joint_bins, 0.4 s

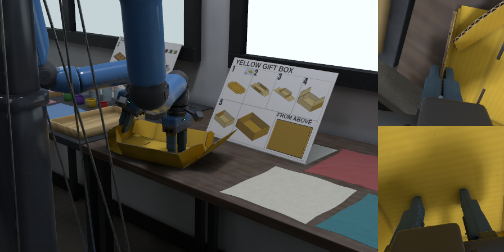R joints -25 4 84 0 -89 -72, 424 -55 15, 0 0 -100, 99 12 0, 51. L joints -25 1 94 -19 -106 28, 396 148 63, -4 37 -93, 11 -92 -37, 7. Torso joints 757. Base. Camera -770 -973 553, 77 56 -29, 59 -81 1

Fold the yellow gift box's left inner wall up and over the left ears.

128 128 128 128 128 128 138 161 113 160 173 138 102 52 128 128 128 128
